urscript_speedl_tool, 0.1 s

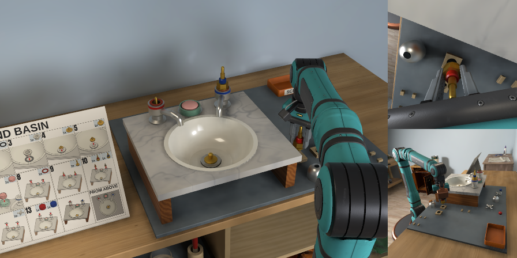R 283 846 1112, 0 100 0, -82 0 58, 30. Camera 924, -2 58 81, 100 3 0

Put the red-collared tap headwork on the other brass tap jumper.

speedl(in_tool([0.034, 0.062, -0.203, 0.00, 0.00, -0.69]), a=5)
rq_move(221)
